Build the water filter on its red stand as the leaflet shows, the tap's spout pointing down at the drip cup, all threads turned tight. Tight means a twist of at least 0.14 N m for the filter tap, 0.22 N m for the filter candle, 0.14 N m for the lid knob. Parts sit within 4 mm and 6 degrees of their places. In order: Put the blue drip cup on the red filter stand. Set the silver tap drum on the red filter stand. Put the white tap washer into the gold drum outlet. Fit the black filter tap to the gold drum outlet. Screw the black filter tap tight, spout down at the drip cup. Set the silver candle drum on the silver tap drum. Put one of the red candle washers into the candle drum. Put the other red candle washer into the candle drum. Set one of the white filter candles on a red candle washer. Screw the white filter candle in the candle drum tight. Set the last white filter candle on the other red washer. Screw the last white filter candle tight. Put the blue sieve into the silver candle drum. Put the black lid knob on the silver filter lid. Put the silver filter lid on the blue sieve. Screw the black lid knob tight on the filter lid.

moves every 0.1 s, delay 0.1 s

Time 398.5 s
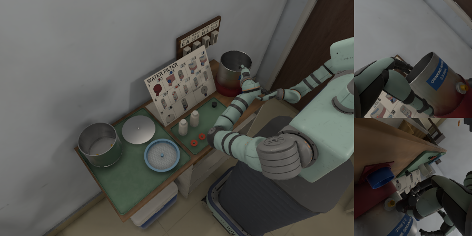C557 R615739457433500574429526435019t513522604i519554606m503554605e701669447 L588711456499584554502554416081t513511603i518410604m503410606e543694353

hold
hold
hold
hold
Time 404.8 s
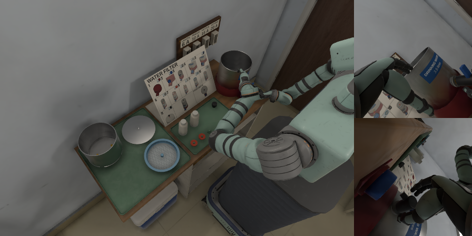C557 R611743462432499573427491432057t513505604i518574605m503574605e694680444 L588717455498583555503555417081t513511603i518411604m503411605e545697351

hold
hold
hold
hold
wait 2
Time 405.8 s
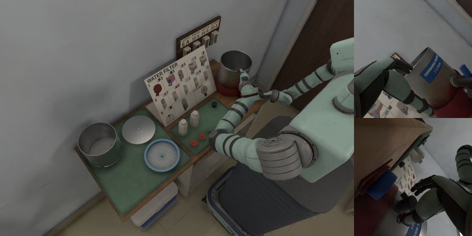C557 R611743462433500574426492433058t513504604i518575605m503575605e696678445 L588717455498583555503555417081t513511603i518411604m503410606e545697351

R510476508511500488500e511466511
R514480511512500487500
R515486514513500487500
R516494514512500487500
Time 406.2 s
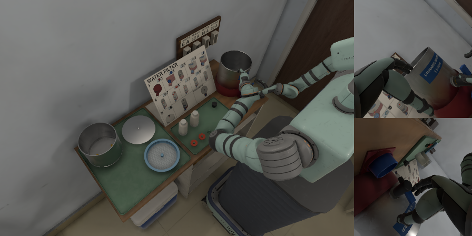C557 R617734467433500574427517434058t513504604i518576605m503575605e701664449 L588718455498583555503555417081t513511603i518411604m504411605e545697351

R514502512512500486500i500498500
R511509510512500486500i500497500
R506514505512500487500
R500516500512500487500
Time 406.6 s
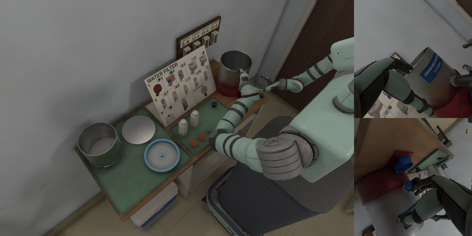C557 R622737472433500574433544440058t513504604i517574605m503575605e702661449 L588718455498583555503555417081t513511603i518411604m503410605e545697351

R494516495512500486500
R488514489512501486500
R483508485512501486500i500501500
R480502482512500486500m500503500e489508504
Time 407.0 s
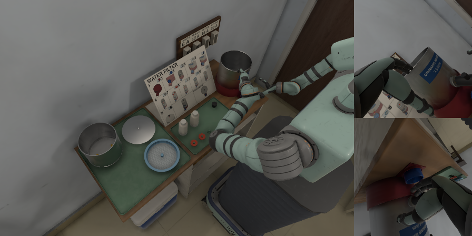C557 R619744470433500575444567451056t513504604i518573605m503573605e700666449 L588718455498583555503555417081t513511603i518411604m503410605e545697351

R480496482509499490500m500503500
R482490483505500494500
R486483487
R491478491 Lm500502501
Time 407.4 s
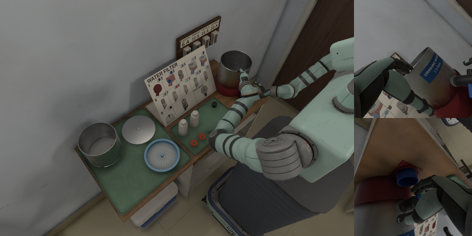C557 R611742462433500574454578458058t513504604i518574605m504576605e696666451 L588718455498583555503555417081t513511603i518411604m503410605e545697351

R496476496
R501476501
R507478506m500499500
R512482511m500498500
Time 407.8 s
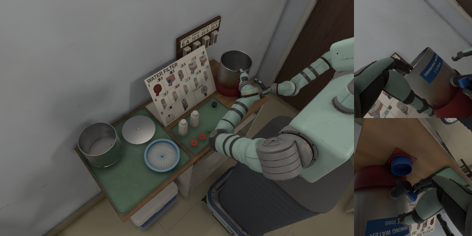C557 R610732462433500574454579458059t513504604i518576605m504576605e698659452 L588718455498583555503555417081t513511603i518411604m503410605e545697351

R515489514501500500500
R517497515i500497500
R517505514
R514512512
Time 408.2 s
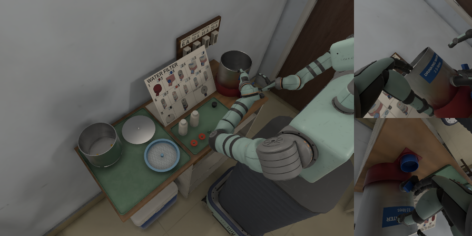C557 R617729468433500574454579459058t513504604i517575605m504575605e703654450 L588718455498583555503555417081t513511603i518411604m504410605e545697351

R509517508i501499501
R505521503e494515500
R499522498i501501500m500503500e491517501
R492520494
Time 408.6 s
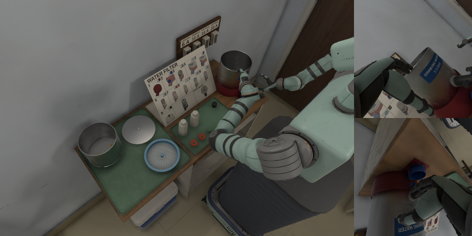C557 R620738471433500574454579459056t513504604i518573606m503572605e701660450 L588718455498583555503555417081t513511603i518411604m503410605e545697351

R487515489m500504500
R484509485i500501500
R483502484
R483494484m500503500
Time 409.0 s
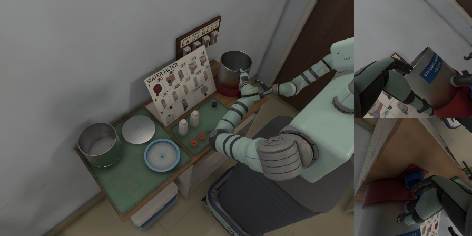C557 R615744467433500574454579459058t513504604i518574605m504575605e697667450 L588718455498583555503555417081t513511603i518411604m503410605e545697351

R485486486
R488481489
R493477494m499500500
R499475499m499498500
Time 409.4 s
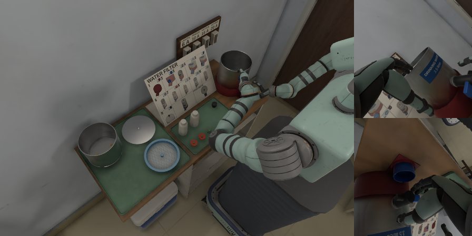C557 R609738462433500574454579459059t513504604i518575605m504578605e696665451 L588718455498583555503555417081t513511603i518411604m503410605e545697351

R505477504
R510480509i499499500m500498500
R514486512i499498500 Lm500502500
R517493515i499497500e509485498
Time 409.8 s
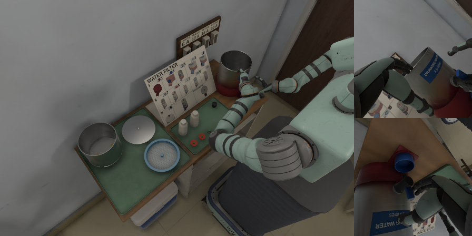C557 R612729465433500574454579459059t513504604i518577605m503576605e701656451 L588718455498583555503555417081t513511603i518411604m504410605e545697351

R517502515i500497500m500499500e507491498
R515509513
R511515510
R507519506
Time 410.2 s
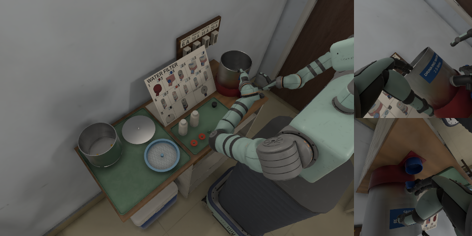C557 R619732471433500574454579459057t513504604i517573605m503574605e703656450 L588718455498583555503555417081t513511603i518411604m504410605e545697351

R501522500i501500500
R495521495i501501500m500503500
R489517490m501503500
R485512487i500501500m501504500
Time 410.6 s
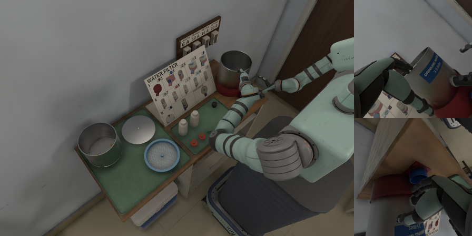C557 R618741471433500574454579459056t513504604i518574605m503573605e700664449 L588718455498583555503555417081t513511603i518411604m503410605e545697351

R483505485
R482497484m500503500
R484490485
R487483487m499502500e494495505 Lm500502501
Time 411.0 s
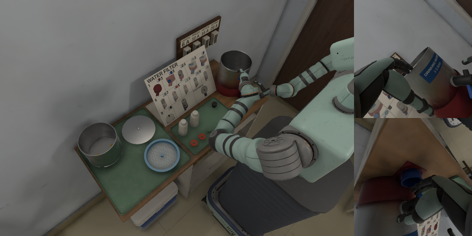C557 R611743465433500574454579459058t513504604i518574605m504576605e697668450 L588718455498583555503555417081t513511603i518411604m504410605e545697351

R491478491m499501500e498488506
R496475497m499499500e502484505
R500482499
R500492499m499498500
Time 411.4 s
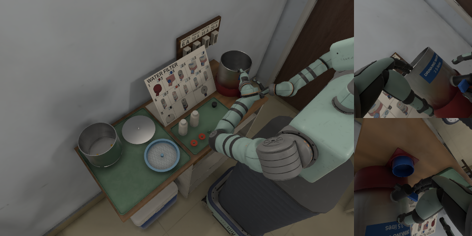C557 R608734462433500574454579459059t513504604i518575605m504577605e697662452 L588718455498583555503555417081t513511603i518411604m504410605e545697351

Rm500498500
hold
hold
Ri500498500
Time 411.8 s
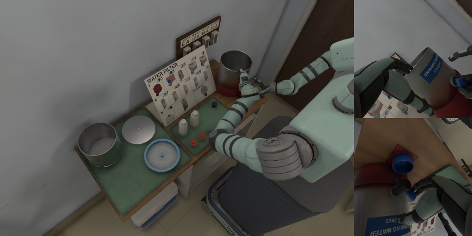C557 R608734462433500574454579459059t513504604i518576605m503575605e697662452 L588718455498583555503555417081t513511603i518411604m503410605e545697351

hold
hold
hold
hold
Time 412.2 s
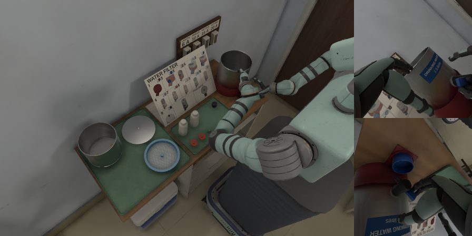C557 R608734462433500574454579459058t513504604i518575605m503575605e697662452 L588718455498583555503555417081t513511603i518411604m503410605e545697351

hold
Ri499498501
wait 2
Ri500497500
hold
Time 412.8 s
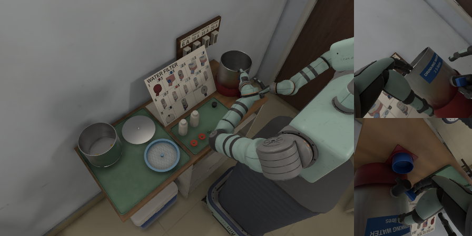C557 R608734462433500574454579459058t513504604i517575606m503575605e697662452 L588718455498583555503555417081t513511603i518411604m503410605e545697351

hold
hold
Lm500502500
Ri500499500
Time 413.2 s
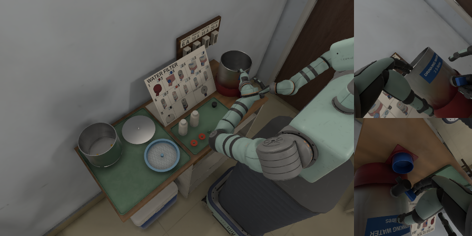C557 R608734462433500574454579459058t513504604i517574606m503575605e697662452 L588718455498583555503555417081t513511603i518411604m504410605e545697351

hold
hold
R507499491501500499500t500503500i500500499m500498500
R513501485502500498500t500505500i500501500m500495500
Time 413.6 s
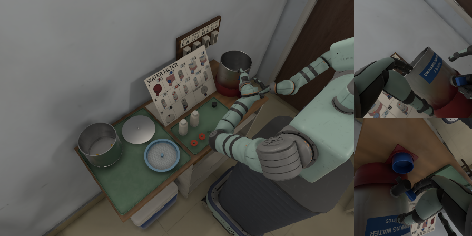C557 R609734461433500574455579459057t513504604i517574605m503574605e697662451 L588718455498583555503555417081t513511603i518411604m504410605e545697351

R511507488506500494500t500505500m500495500
R505512495510500489500t500505500m500495500
R502515499511500487500i500496500m500499500
R501514500512500486500t501512499i500489499m500497499
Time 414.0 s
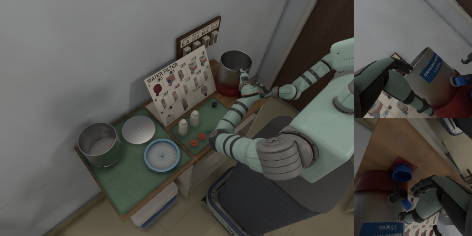C557 R613739458433500574466589470049t513510604i518574606m503569605e696666451 L588718455498583555503555417081t513511603i518411604m503410605e545697351

R500507500519500479500t500501500i500497500m500499500
R500501499526500470500t500501500i500499500e475514505 Lm500502501
R500499498529500466500t499496500i501500500
R499499498530501466500i500498500
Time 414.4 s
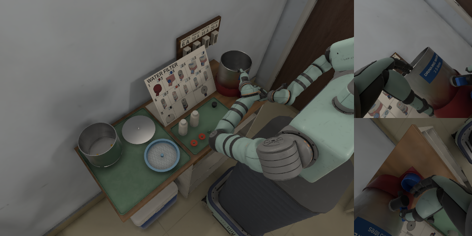C557 R613741459432500574506600505043t513513604i518569605m503568605e686672452 L588718455498583555503555417081t513511603i518411604m504410605e545697351

R499498499531501466500t500498500
R500498499531501466500
R500498499530501466500e480531484
R500498499530501466500
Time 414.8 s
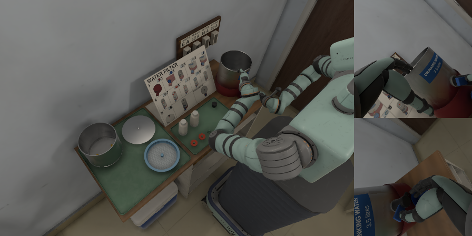C557 R613741459432501574552571547044t513511604i518568605m503568605e677686447 L588718455498583555503555417081t513511603i518411604m504410605e545697351

R500498498531500467500
R500498498531500467500
R500498499530500467500
R499499499528500469500
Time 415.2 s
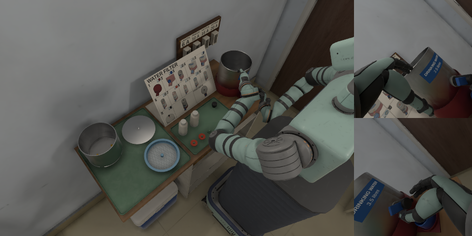C557 R613741459433501574574509567044t513511604i518568605m503568605e673697438 L588718455498583555503555417081t513511603i518411604m504410605e545697351

R495499503517500481500e495511489
R492498508506501494500e496504496
R492498509e494500501
R493498507
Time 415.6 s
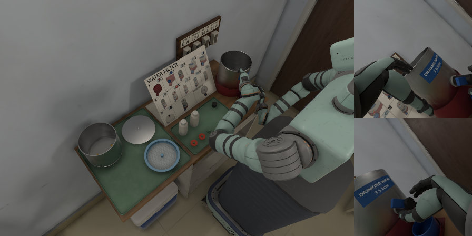C557 R610741462433500574574486566044t513511604i518568605m503568605e670699435 L588718455498583555503555417081t513511603i518411604m504410605e545697351

R496498504
hold
R500499499 Lm499502500
hold
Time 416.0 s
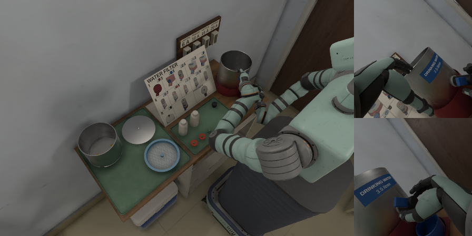C557 R609741463433500574574486566044t513511604i518568605m503568605e669699436 L588718455498583555503555417081t513511603i518411604m503410605e545697351

hold
R500498499493499507500
R500498499484499518500
R500498499480500524500
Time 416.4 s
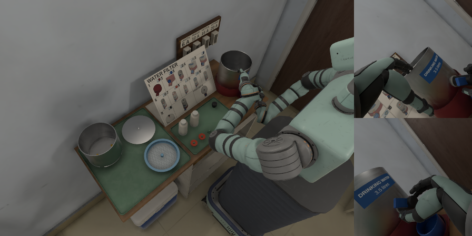C557 R609741463433500574574504567044t513511604i518568605m503568605e671697438 L588718455498583555503555417081t513511603i518411604m503410605e545697351

R500498500479500525500 Lm500502501
R500498500478500524500
R500498499478500524500m500499500
R501499499478500524500
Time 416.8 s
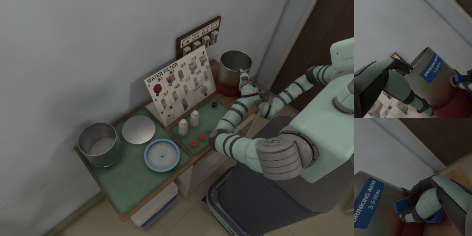C557 R609741463433500574563552558044t513511604i518568605m504569605e676691443 L588718455498583555503555417081t513511603i518411604m503410605e545697351

R501499499479500524500e511479514
R501498500483500519500m499498500
R502498501489500512500m498497500
R502499501493500508500 Lm501502500
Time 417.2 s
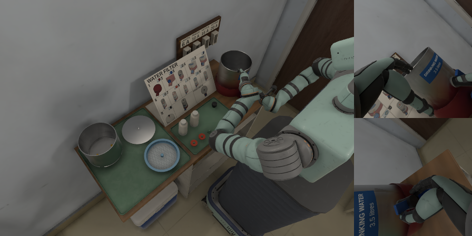C557 R610741464433500574545580540046t510510604i518568605m504569605e680684447 L588717455498583555503555417081t513511603i518411604m503410605e545697351

R501499500494500507500
R500499500493500508500t504503501
R500499499493500508500t506503501
R500498499495500505500t506504500m498498499
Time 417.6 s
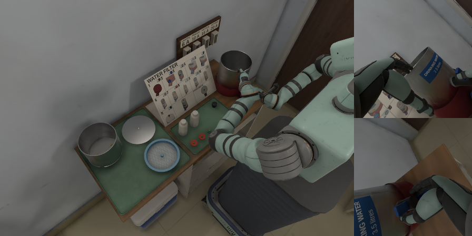C557 R610741464433500574535588532046t509509605i518568605m504568606e682681449 L588718455498583555503555417081t513511603i518411604m504410605e545697351

Rt505503500i500498500m499498499
Rt504508499i500495499m499496499 Lm500502501
R500499499500499501500t504514499i500491499m500494499
Rt504513499i500493499m500495499
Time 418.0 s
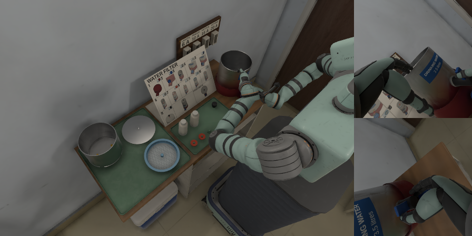C557 R610741464433500574534589531042t509511604i518563605m504568605e683681449 L588718455498583555503555417081t513511603i518411604m503410605e545697351

Rt504508500i500498500m499496500
Rt504504500i500503501m499497500
R500499499502500497500t504502500i500505501
R500499499506500492500t504502500m499498499
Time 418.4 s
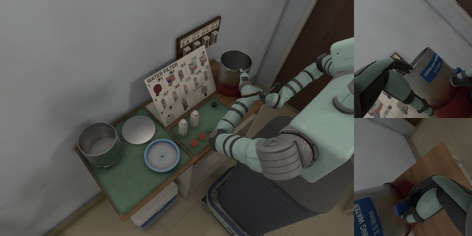C557 R610741464432500574536588533042t509511604i518563605m504568606e682681449 L588718455498583555503555417081t513511603i518411604m503410605e545697351

R499498499509501490500t503501500i500503500
R499498498511500489500t502501500i500502500m499499500
R499498498508500491500t501502500i500499500m500497500
Rt501500500i500502500m500501500
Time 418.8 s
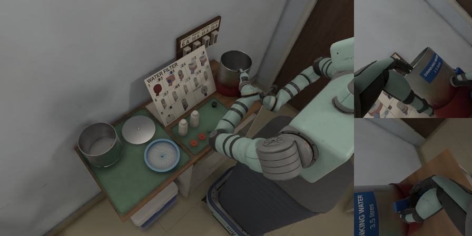C557 R610741464433500574548576544042t512511604i518565605m503566605e680685447 L588718455498583555503555417081t513511603i518411604m503410605e545697351

hold
Ri500503500m500502500
hold
hold
hold
hold
hold
hold
Lm500502500
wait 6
Lm501503500
hold
hold
Lm500502501
hold
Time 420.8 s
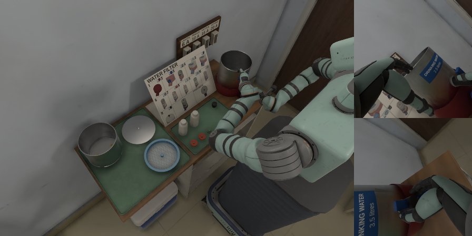C557 R610741464433500574549576544044t513511604i518568605m504568605e680685446 L588718455498583555503555417081t513511603i518411604m503410605e545697351

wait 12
Lm500503501
hold
hold
hold
hold
hold
hold
hold
R508498490t500497500i500503500m500503500 L499485499
R515495482t500491500i500509500m500509500 L495472497499500498500e489492505
R516488481t500486500i500514500m500514500 L480472490498498493500m500499499e479493495
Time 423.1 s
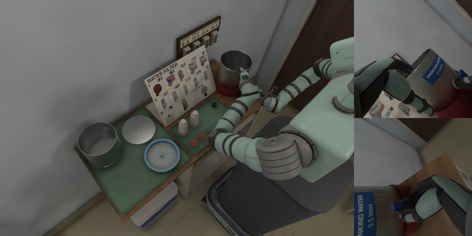C557 R613740460433501574549576543049t513508604i518571605m504571605e683686445 L587712455499584555503555416081t513511603i518411604m503413606e543695352

R514483483498500503500t500483499i500517499m500517500 L464477483498496489500m500498499e472497482
R507487490486500517500t500486499i500513499m500514500 L454486479498495486500e469499473
R501495497473500532500t500491499i500508499m500509500 L449494478498494484500e469499468
R499498499466500539500 L448497478498494483500m500499500e470497466
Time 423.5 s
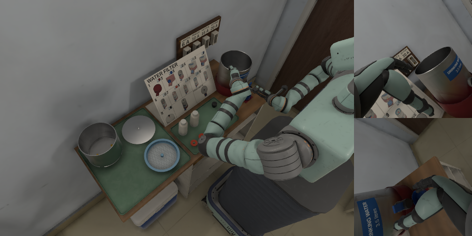C557 R617736456433500574527593525080t513491604i518589604m504588605e691678448 L569706446512584552520549415081t513511603i518411604m503411605e530694341

R500498499465500540500 L450498478498494483500e472494465
R500498499465500540500 L451498478498494484500
R500498499465499540500 L450497478498495484500
R501499499466499539500e524490488 L452498478498495484500
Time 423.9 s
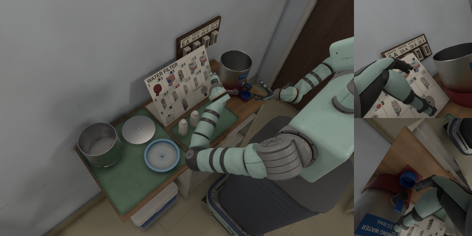C557 R617736456434499575467590473080t513490603i518588605m504590605e702666447 L547705437529581552539539417081t513511603i518411604m503410605e518690325

R501499499467498537500 L453498479498494485500
R501500500469498534500e517512482 L455498480498495486500
R502501500470499533500 L457499481498495486500
R501500499470500534500 L457499481498495486500
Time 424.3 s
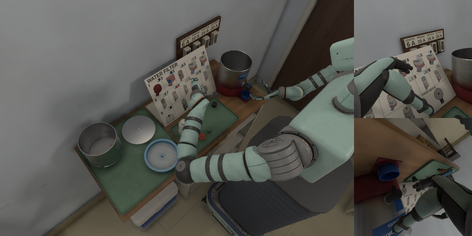C557 R617736457434500575431540439080t513490603i518588605m504590605e709669441 L528705428543574552553526419081t513511603i518411604m503410605e509682313

R500499498467499538500 L453498479497495485500
R500500497465499540500 L452498478497495485500e480457482
R500499497464499540500 L454499478498495485500e483457487
R496495495469501531500 L457498480498495486500e490472490
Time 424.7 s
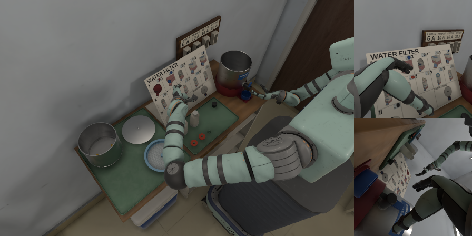C557 R617736456433500574431463438080t513490603i518588605m504590605e705682436 L508704419555564553563510423081t513511603i518411604m503410605e501665305

R486490489479503515500 L463497484498495488500e499496491
R476483485485505502500 L476497489499497492500e503507493
R470479481485505497500 L490499494500499496500e502504497
R467477478484505496500 L499499498
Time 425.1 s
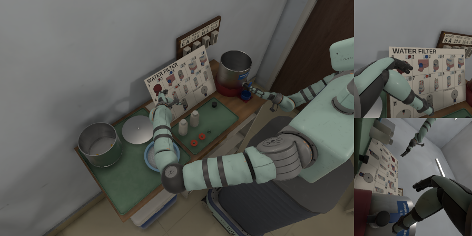C557 R608730450438515577432440457080t513490603i518588605m504590605e704685434 L496704414560558555568500426081t513511603i518411604m503410605e501665302

R466476478483505496500
R466476478483505496500e490511499
R467477479483505497500e485514499
R469479483483504497500
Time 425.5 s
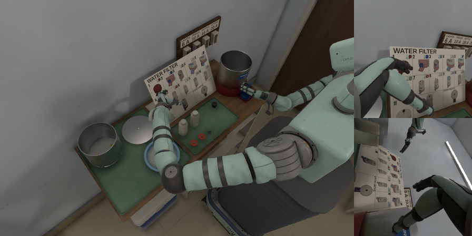C557 R593721441446539574426436480080t513490603i518588605m504590605e700690432 L496704414560558555568500426081t513511603i518411604m503410605e501665302

R472481488483503498500
R475484492482502499500
R477486496482502499500
R479488499482502500500
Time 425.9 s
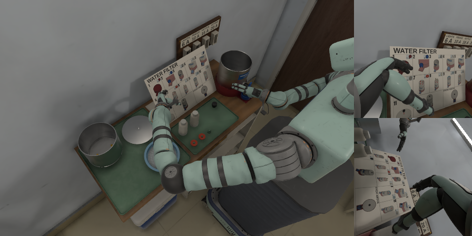C557 R581715436450559563424435500080t513490603i518588605m504590605e691696432 L496704414560558555568500426081t513511603i518411604m503410605e501665302

R481490501482501501500e480502508
R482491503481501501500
R483491505481501501500
R484492505482501501500
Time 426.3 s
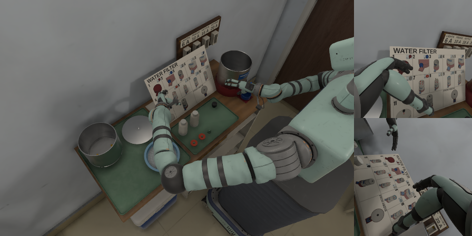C557 R572712437450575544424438520080t513490603i518588605m504590605e682696436 L496704414560558555568500426081t513511603i518411604m503410605e501664302

R484493506482501501500
R485493508482501502500
R486494509482501502500
R486494509482501502500e487491512
